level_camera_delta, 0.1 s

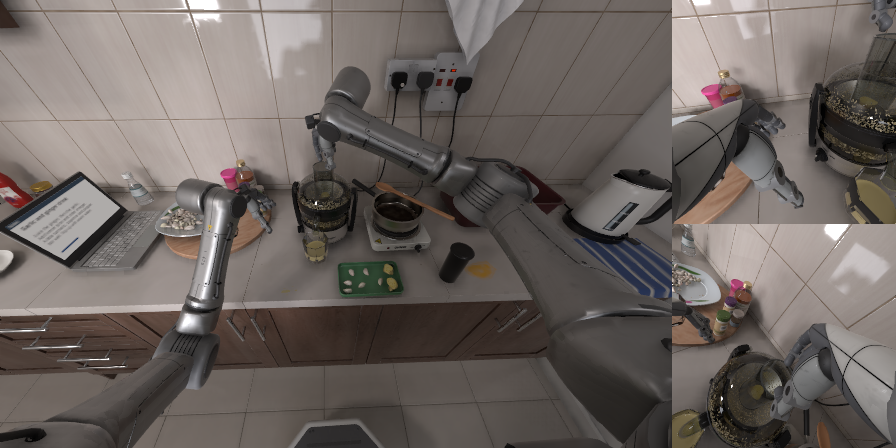R -35 324 605, 0 100 0, -42 0 91, 22, tips 15 24 122, 17 78 124, 7 47 80, -11 43 71. L -208 467 536, 49 86 11, 20 1 -98, 101, tips 9 7 134, 25 -110 136, 6 -110 136, -11 -110 132. Base. Head -3 43. Camera 599, 0 68 73, 100 0 0

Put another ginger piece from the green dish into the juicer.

R503495498500499500501t500501500i500500500m500500500r500500500 L500500500500500500499t500501500i500500500m500499500r500500500 B500500500
